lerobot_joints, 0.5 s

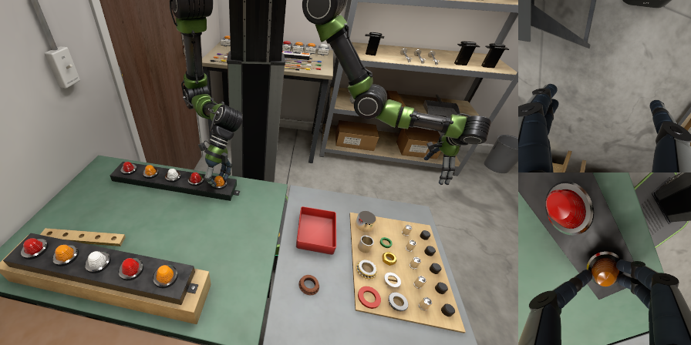R joints -28 -16 123 -35 -87 -121, 380 -130 58, 0 0 -100, -82 58 0, 34, tips 0 -26 145, 12 25 146, -12 25 146. L joints 61 33 62 -37 -112 -70, 293 725 59, 0 0 -100, -100 0 0, 126, tips 0 75 145, 12 -74 147, -12 -74 147. Torso joints 667. Camera 1165 -7 761, -76 2 -65, 1 100 3
{"right_j1.pos": -28.2, "right_j2.pos": -15.7, "right_j3.pos": 122.6, "right_j4.pos": -35.0, "right_j5.pos": -86.9, "right_j6.pos": -120.9, "right_grip.pos": 27, "right_thumb_x.pos": 0.0, "right_thumb_y.pos": -26.4, "right_thumb_z.pos": 145.2, "right_index_x.pos": 11.5, "right_index_y.pos": 25.0, "right_index_z.pos": 146.1, "right_middle_x.pos": -11.5, "right_middle_y.pos": 25.0, "right_middle_z.pos": 145.9, "left_j1.pos": 60.6, "left_j2.pos": 32.5, "left_j3.pos": 62.0, "left_j4.pos": -37.2, "left_j5.pos": -112.1, "left_j6.pos": -69.6, "left_grip.pos": 100, "left_thumb_x.pos": 0.0, "left_thumb_y.pos": 75.2, "left_thumb_z.pos": 145.4, "left_index_x.pos": 11.5, "left_index_y.pos": -74.1, "left_index_z.pos": 146.5, "left_middle_x.pos": -11.5, "left_middle_y.pos": -74.1, "left_middle_z.pos": 146.5, "t1.pos": 667.4}

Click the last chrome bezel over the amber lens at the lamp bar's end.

{"right_j1.pos": -27.9, "right_j2.pos": -15.9, "right_j3.pos": 121.2, "right_j4.pos": -35.0, "right_j5.pos": -85.5, "right_j6.pos": -120.2, "right_grip.pos": 29, "right_thumb_x.pos": 0.0, "right_thumb_y.pos": -27.3, "right_thumb_z.pos": 145.5, "right_index_x.pos": 11.5, "right_index_y.pos": 26.7, "right_index_z.pos": 146.8, "right_middle_x.pos": -11.5, "right_middle_y.pos": 26.6, "right_middle_z.pos": 146.2, "left_j1.pos": 60.4, "left_j2.pos": 32.6, "left_j3.pos": 62.1, "left_j4.pos": -37.3, "left_j5.pos": -112.3, "left_j6.pos": -69.5, "left_grip.pos": 100, "left_thumb_x.pos": 0.0, "left_thumb_y.pos": 75.2, "left_thumb_z.pos": 145.4, "left_index_x.pos": 11.5, "left_index_y.pos": -74.1, "left_index_z.pos": 146.5, "left_middle_x.pos": -11.5, "left_middle_y.pos": -74.1, "left_middle_z.pos": 146.5, "t1.pos": 666.3}
